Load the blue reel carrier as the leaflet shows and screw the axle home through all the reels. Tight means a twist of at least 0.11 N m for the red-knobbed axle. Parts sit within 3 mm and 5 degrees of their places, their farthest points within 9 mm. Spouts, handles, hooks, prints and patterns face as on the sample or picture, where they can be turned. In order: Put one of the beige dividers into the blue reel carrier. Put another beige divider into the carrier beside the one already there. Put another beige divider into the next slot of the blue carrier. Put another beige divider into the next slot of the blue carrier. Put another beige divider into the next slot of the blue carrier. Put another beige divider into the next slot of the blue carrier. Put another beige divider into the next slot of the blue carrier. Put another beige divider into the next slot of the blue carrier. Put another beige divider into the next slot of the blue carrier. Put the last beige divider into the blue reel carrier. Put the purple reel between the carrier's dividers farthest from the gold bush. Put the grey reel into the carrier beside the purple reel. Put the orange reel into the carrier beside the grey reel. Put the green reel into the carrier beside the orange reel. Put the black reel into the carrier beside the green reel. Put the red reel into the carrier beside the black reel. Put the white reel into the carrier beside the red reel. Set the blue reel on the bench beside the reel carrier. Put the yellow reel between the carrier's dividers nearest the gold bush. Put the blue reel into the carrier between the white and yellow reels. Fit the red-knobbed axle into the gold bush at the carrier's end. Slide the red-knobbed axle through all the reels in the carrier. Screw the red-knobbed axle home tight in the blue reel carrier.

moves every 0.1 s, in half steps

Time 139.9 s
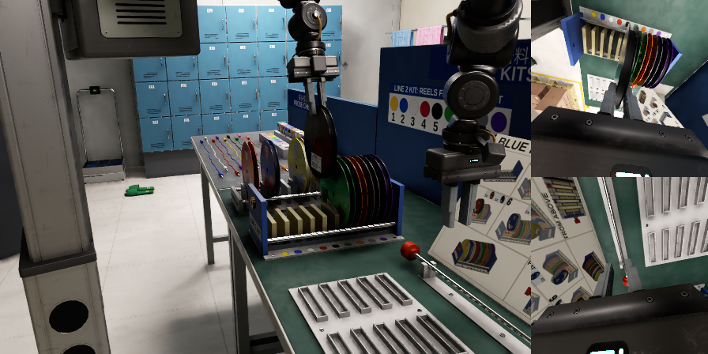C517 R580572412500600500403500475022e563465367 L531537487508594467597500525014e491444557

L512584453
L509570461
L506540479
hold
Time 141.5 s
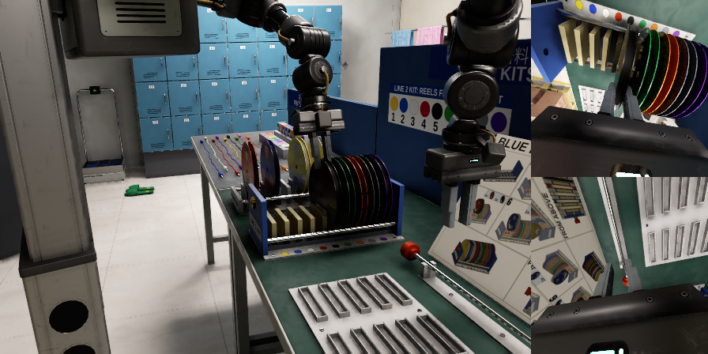C517 R580572412500600500403500475022e563465367 L533564480508594467597500525014e496467546

L500504500
hold
hold
L499504498502500499510
L499504498502500499506
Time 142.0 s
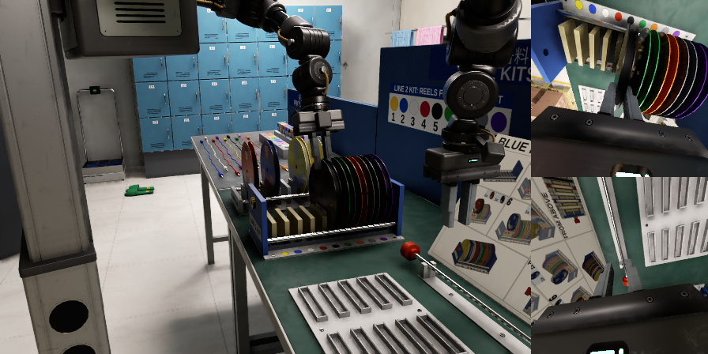C517 R580572412500600500403500475022e563465367 L533564480509594467597500525014e496467546

hold
hold
L500496506
L492480528
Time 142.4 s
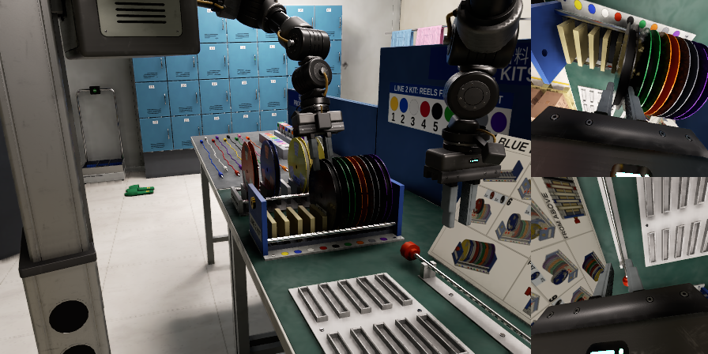C517 R580572412500600500403500475022e563465367 L533565480509594467597500525020e496467546

L482466555
L469458577
L457462588
L447468588494500500500e442468589
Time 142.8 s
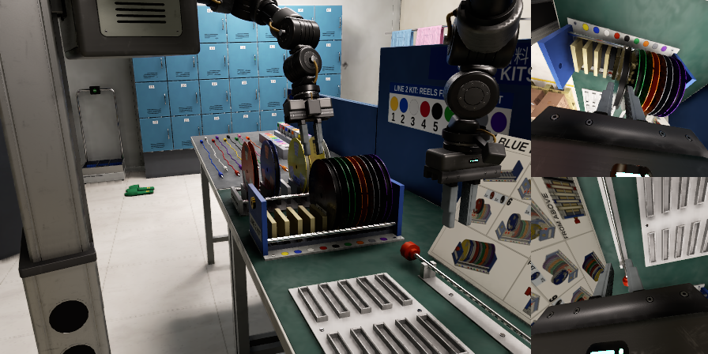C517 R580572412500600500403500475022e563465367 L528558493509594467597499525020e489461560

L440478584492502499500
L433486582490502498500
L428494578490500498500
L426498577490500498500
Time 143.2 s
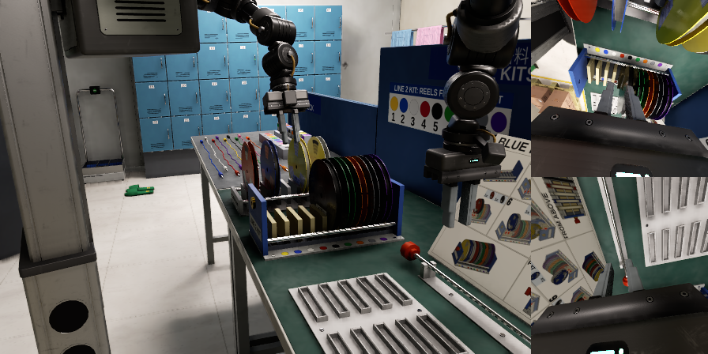C517 R580572412500600500403500475022e563465367 L515554510511592462597499525020e474458578

L425500578492500499500e407496573
L426500577492500499500
L426498577490500498500
L428498578490500498500
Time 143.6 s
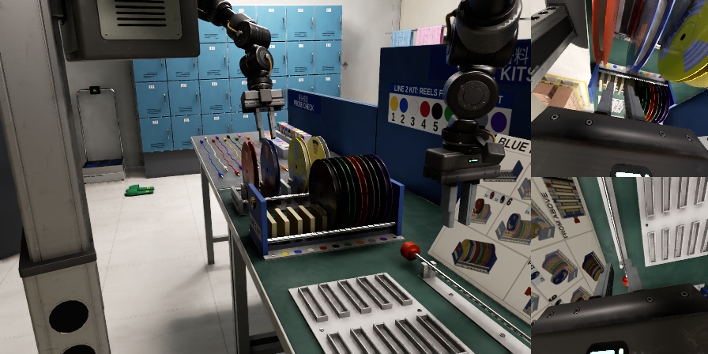C517 R580572412500600500403500475022e563465366 L500554525512589456597499525020e453458592

L429502577490500498500
L441508569e417494529
L456512556497500500500e435504519
L478508532
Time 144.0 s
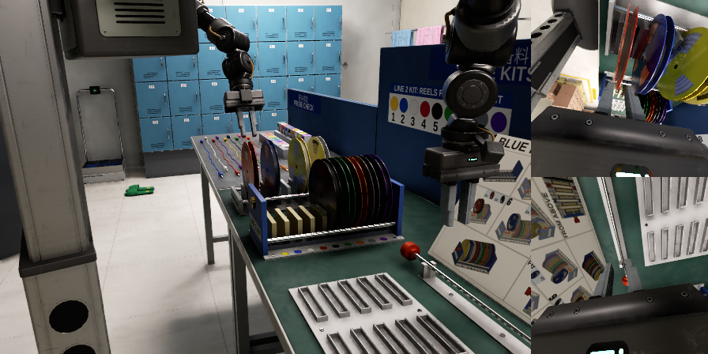C517 R580572412501600500403501475022e563465367 L488555539513587452597499525020e435458599

hold
hold
hold
hold
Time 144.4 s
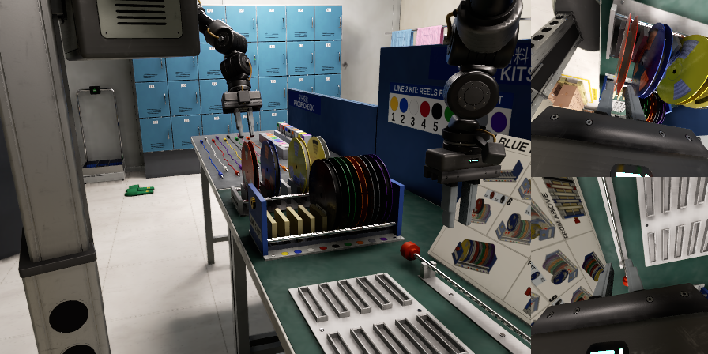C517 R580572412500600500403500475022e563465367 L487556540513587452597500525020e433459599

L500522503
L501544502
L500550500
L500538500
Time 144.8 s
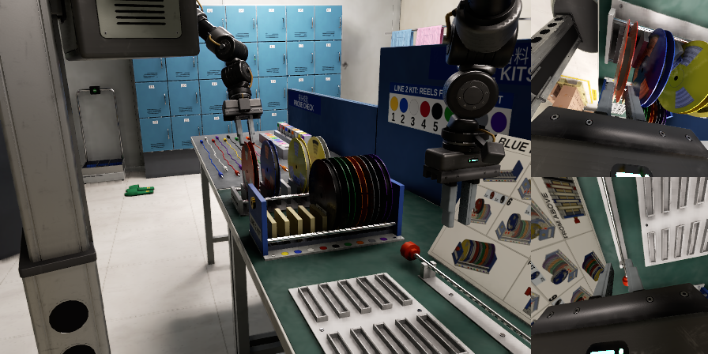C517 R580572412500600500403500475022e563465367 L487562541513587452597500525020e435463599

L500522500
hold
hold
L500498500500500500496
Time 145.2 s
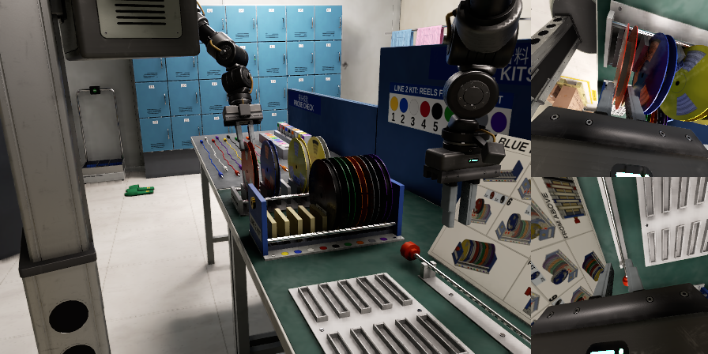C517 R580572412500600500403500475022e563465367 L487565541513587452597500525020e435465598

hold
hold
L500500500500500500496
L499500498500500500496
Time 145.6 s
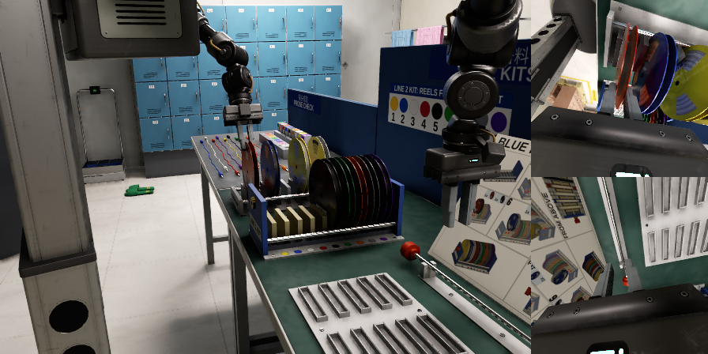C517 R580572412500600500403500475022e563465367 L487565541513587452597500525015e435465598

L499500498500500500496
L500500500
L500500500500500500496
L500496497
L504474480
L510446460
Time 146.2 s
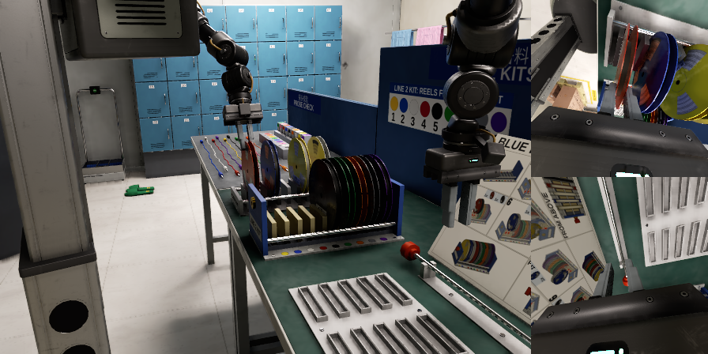C517 R580572412500600500403500475022e563465367 L487564540513587452597500525014e435465598

L516424442e521458497
L518414435500500500505e533456492
L519414431e541452489
L524418429
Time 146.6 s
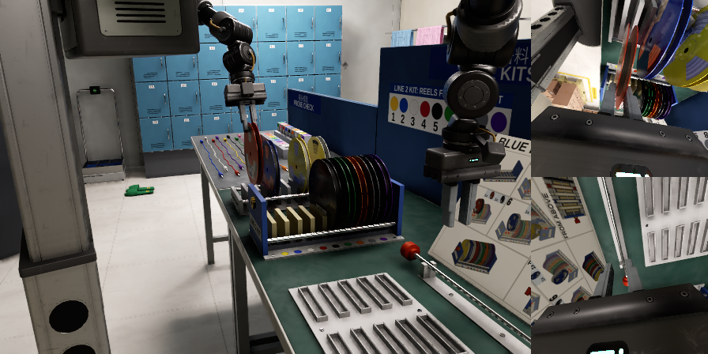C517 R580572412500600500403500475022e563465367 L491547527513587453597499526014e441456597

L528428425497502500500
L538434422
L549448416e582470458
L557464413e590478448
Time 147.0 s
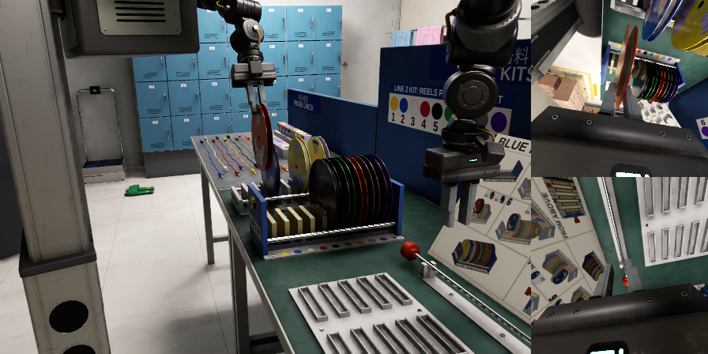C517 R580572412500600500403500475022e563465367 L496536514512587452597500525014e455449591

L563484414e594492437
L570500416e591504434
L571518420e587514430
L571528426
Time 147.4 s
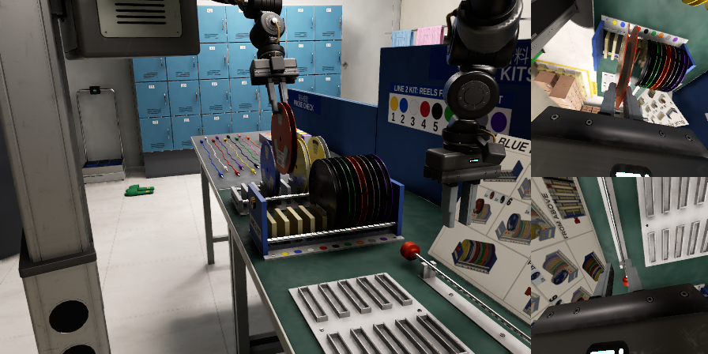C517 R580572412500600500403500475022e563465367 L511534495512587452597500525014e474449578

L569542430
L563552438
L545560454
L526560472
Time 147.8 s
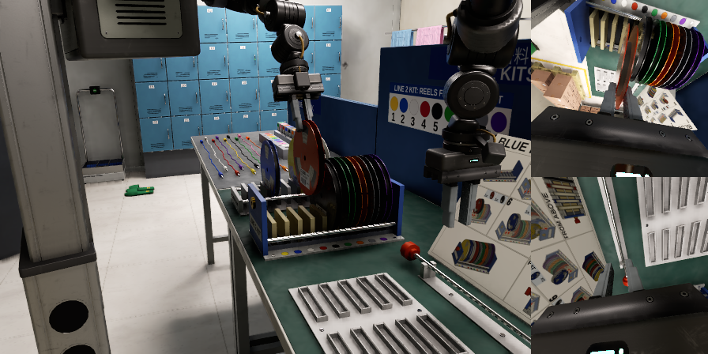C517 R580572412500600500403500475022e563465367 L524544482512587452597500524014e486457565

L511540491
L501516502
hold
hold
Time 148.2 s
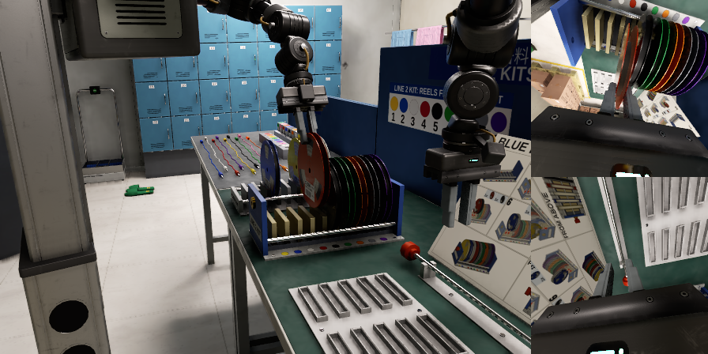C517 R580572412500600500403500475022e563465367 L525549481513587451597500525014e487462563

hold
L500524500
L500548500e504532489
L497566500e502542487
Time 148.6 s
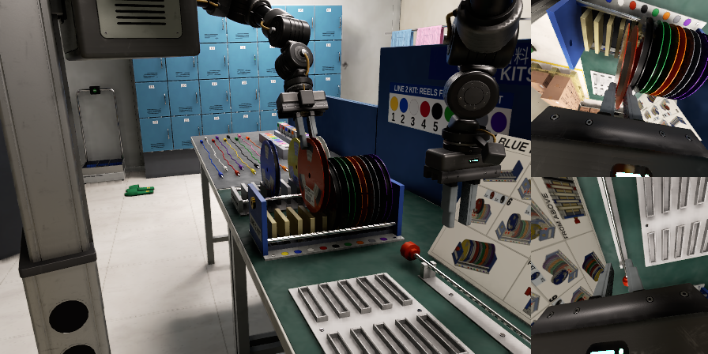C517 R580572412500600500403500475022e563465367 L525554481512587452597500525014e487465562

L498562501
L497552500
L498536501
L500518500
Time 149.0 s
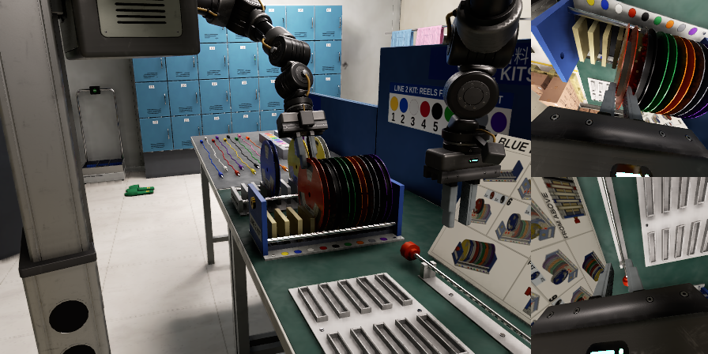C517 R580572412500600500403500475022e563465367 L525565481513587451597500525014e487472560

hold
hold
L498502501500500500510
L500502500501500502506
hold
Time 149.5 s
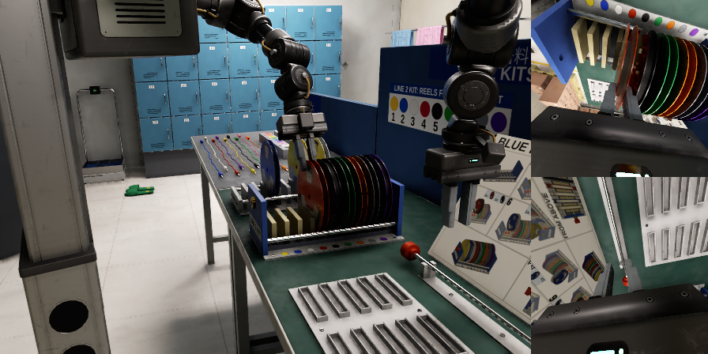C517 R580572412500600500403500475022e563465367 L525565481512587451597500525020e487473560

L500502500
L500496506
L494472526
L488446550
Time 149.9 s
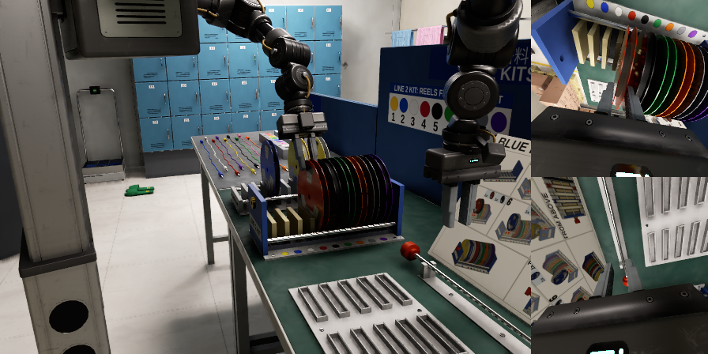C517 R580572412500600500403500475022e563465367 L525564483512587452597500525020e487472561

L486430576
L491432587e459436562
L507452603503500500500e462442551
L522478611510500502500
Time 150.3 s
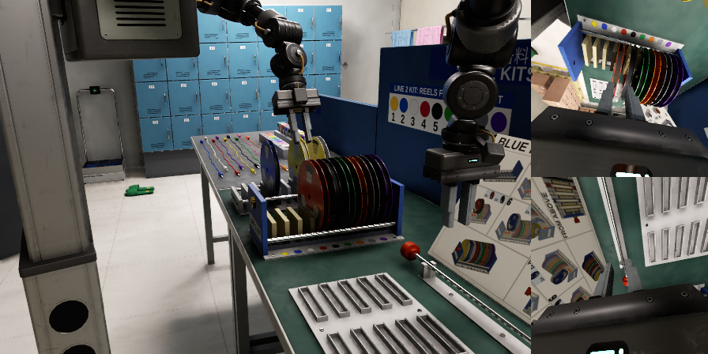C517 R580572412500600500403500475022e563465366 L523551500513587452597500525020e479460573

L534496616511500504500
L537506616511500504500
L538508615511500504500
L538510618513500502500
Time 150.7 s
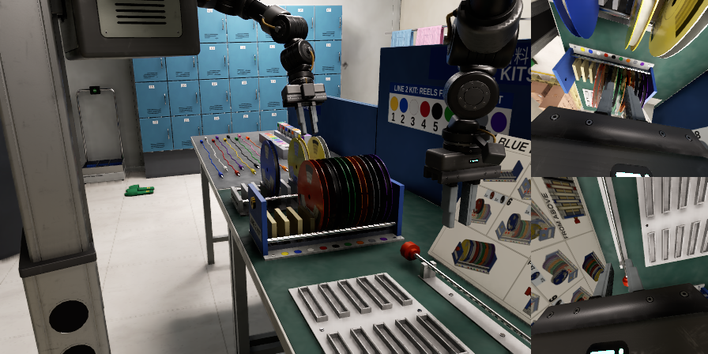C517 R580572412500600500403500475022e563465367 L530551523510591459597500525020e475455577

L537510616513500502500e509486495
L536510615513500502500e514488488
L530512599510500502500
L520516581
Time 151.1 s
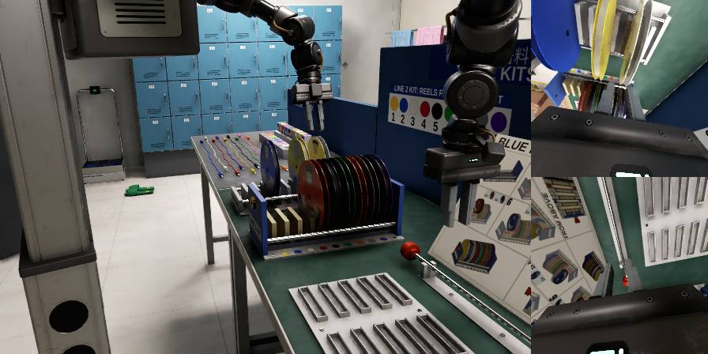C517 R580572412500600500403501475022e563465367 L537553545509594466597500525020e477454575

L508516546
hold
hold
hold
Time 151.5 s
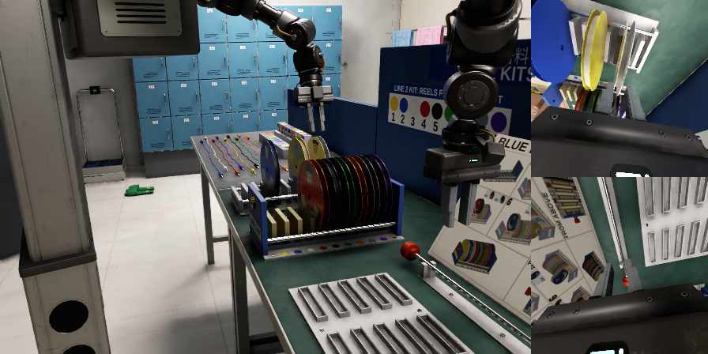C517 R580572412500600500403500475022e563465367 L538556551508594467597500525020e478455574

L499498498
L500512500
L500534500
L497548500
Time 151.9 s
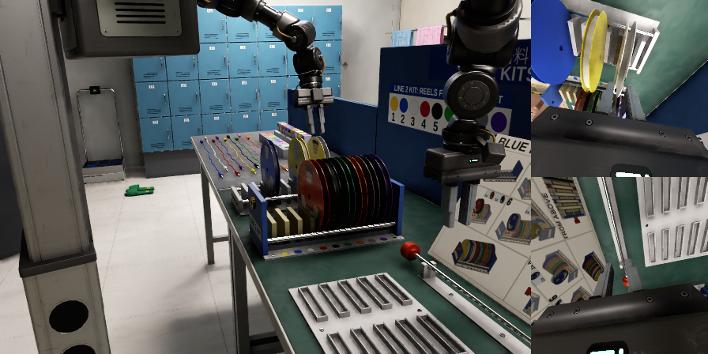C517 R580572412500600500403500475022e563465367 L538558551508594467597500525020e478457574

L497542500
L499528498
L500514497
hold
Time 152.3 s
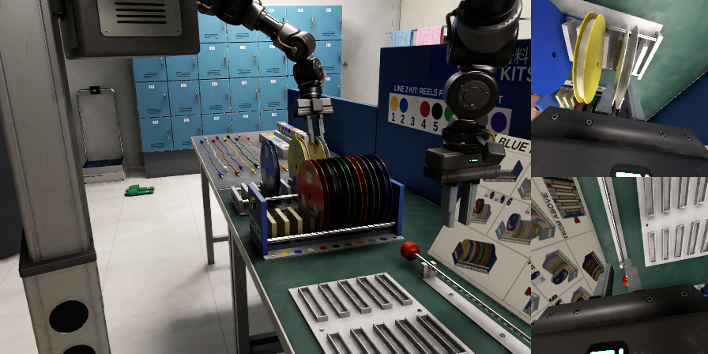C517 R580572412500600500403500475022e563465367 L538565551508594467597500525020e479462573

hold
L498498501502500499496
hold
hold
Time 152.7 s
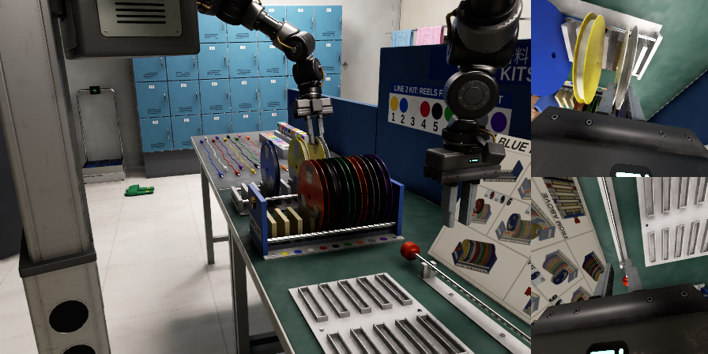C517 R580572412500600500403500475022e563465367 L538565551509594467597499525016e478462573

L500500500500500500496
hold
L500500500500500500496
hold
hold
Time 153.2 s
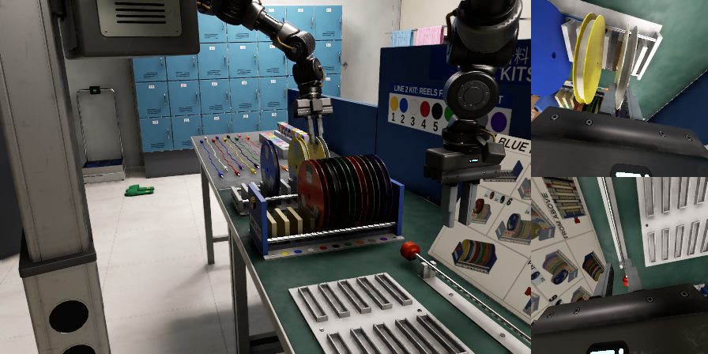C517 R580572412500600500403500475022e563465367 L538565551509594467597499525014e479462573

L502482493
L504448483
L507412475
L507394468
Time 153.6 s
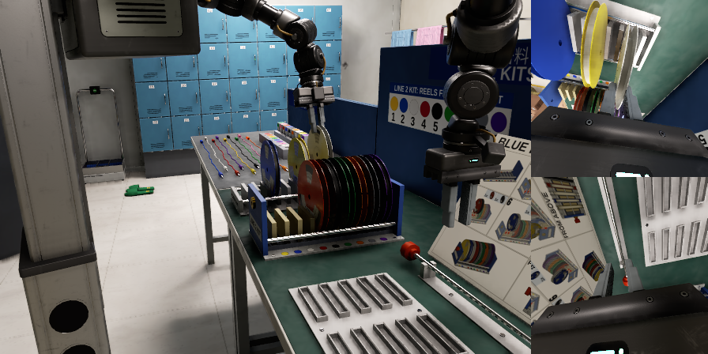C517 R580572412500600500403500475022e563465367 L539553548509594468597499525014e478456574

L507386465
L507386465498500501500
L510386465
L508388464
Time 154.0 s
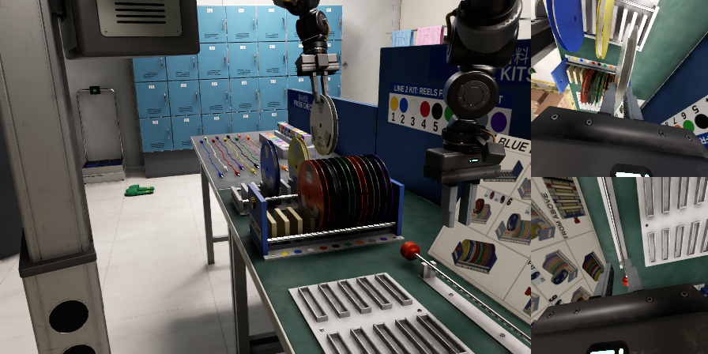C517 R580572412500600500403500475022e563465367 L541530541509594467597500525014e477442574

L496396453e492432491
L479412436e486440496
L460436421e484456500
L444466411e487476503
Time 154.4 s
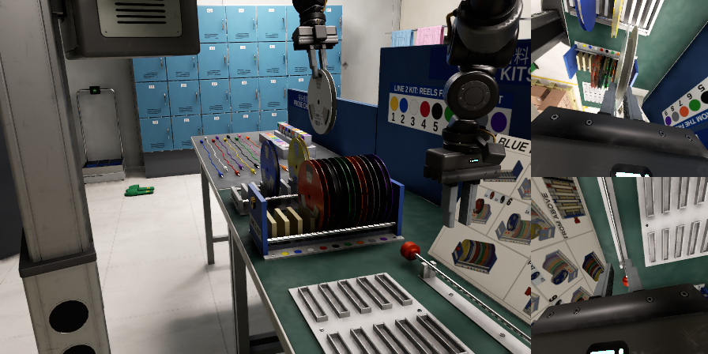C517 R580572412500600500403500475022e563465367 L536515527509594468597499525014e474430573

L433486407e491492505
L430496404e499494498
L430500404
L433504404
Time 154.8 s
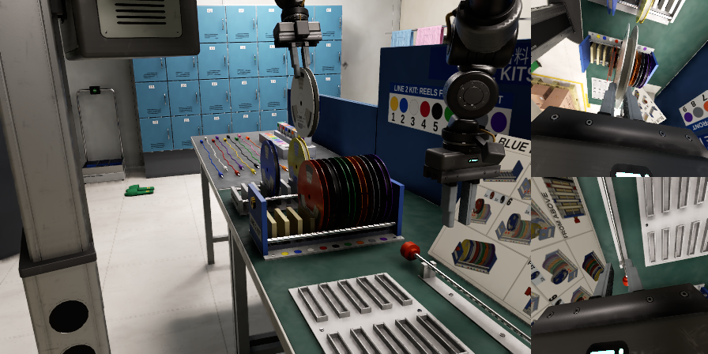C517 R580572412500600500403500475022e563465367 L522514508509594467597499525014e474428573

L442518402
L457542408
L478568416
L497588429e558566450
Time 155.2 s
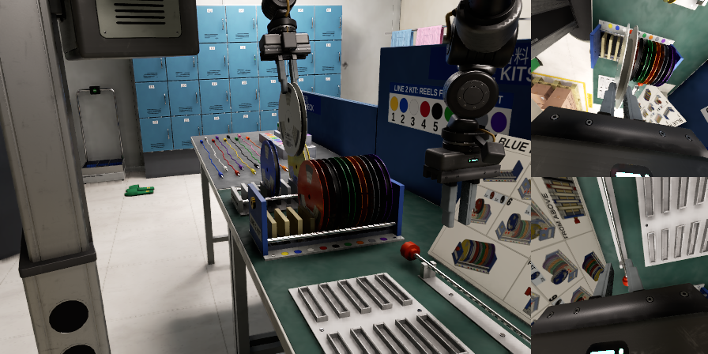C517 R580572412500600500403500475022e563465367 L515524490509594467597500525014e482434566

L510598438e555572444
L514602446
L514594449
L510582454
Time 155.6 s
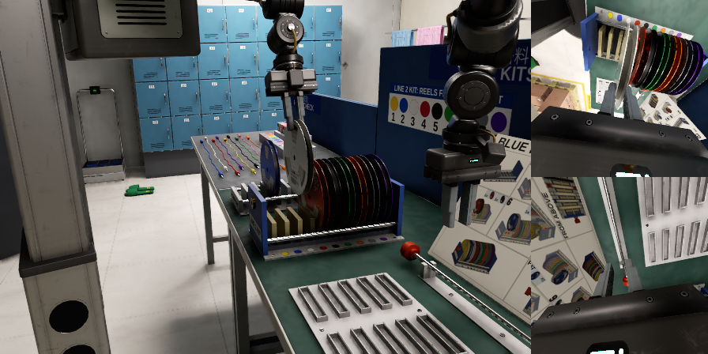C517 R580572412500600500403500475022e563465367 L518543479508594467597500525014e492449556

L507556468
L504526486
hold
hold
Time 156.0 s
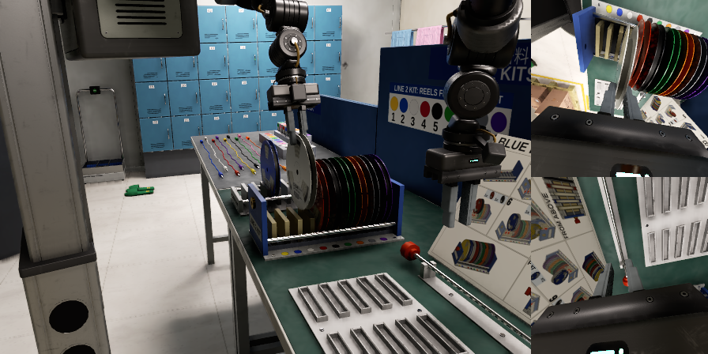C517 R580572412500600500403500475022e563465367 L519549476509594467597500525014e495456552

hold
hold
hold
L500524500
L498548501e502532493
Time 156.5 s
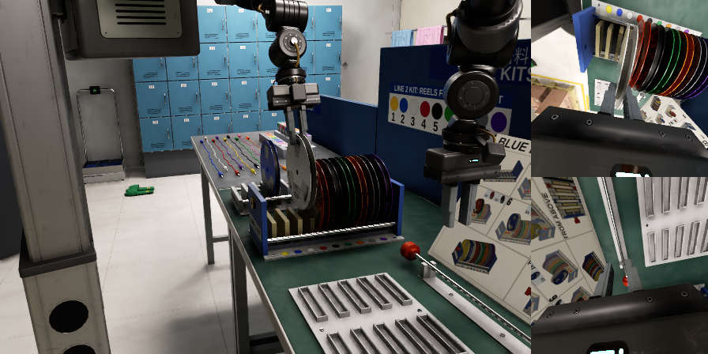C517 R580572412500600500403500475022e563465367 L519550476509594467597500525014e495457552

L497566503
L498562501
L498552501
L500538500
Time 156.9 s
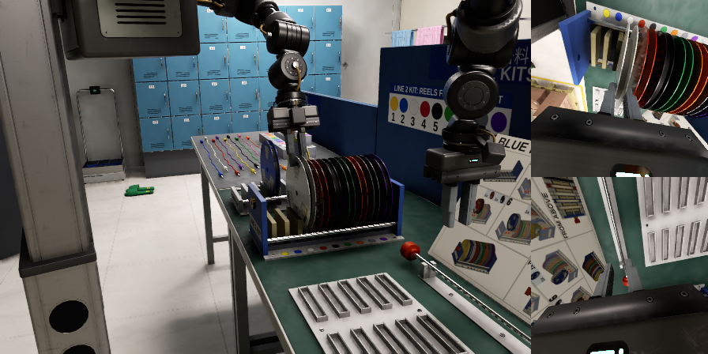C517 R580572412500600500403500475022e563465367 L518562477509594467597500525014e494466550

L500518500
L499506498
hold
hold
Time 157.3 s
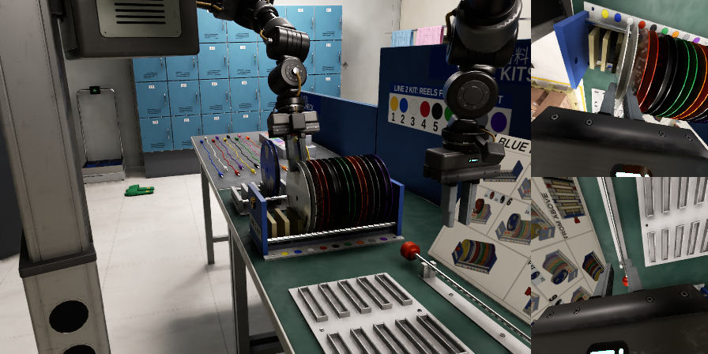C517 R580572412500600500403500475022e563465367 L518565477509594467597499525014e494468550

hold
L500504500501500502510
L500504500501500502506
hold
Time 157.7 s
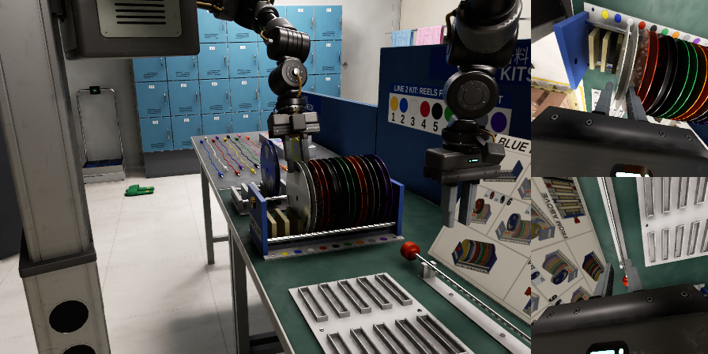C517 R580572412500600500403500475022e563465367 L518565477508594467597500525024e494468550

hold
L495490515
L488472542
L482460571e470458563
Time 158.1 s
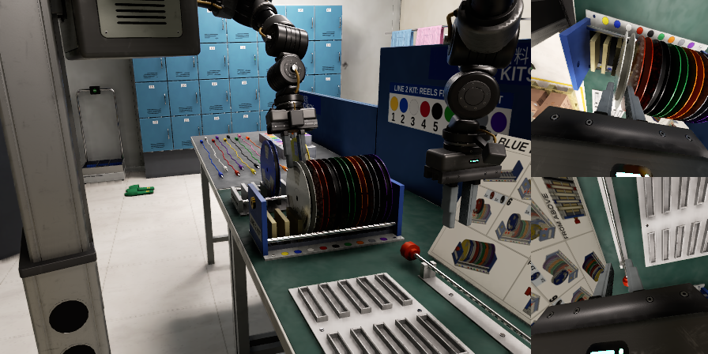C517 R580572412500600500403500475022e563465367 L517562481508594467597500525020e493467553

L478458588e458454576
L476464597e449462579
L474472602e440466581
L473482603500500500500e435474577
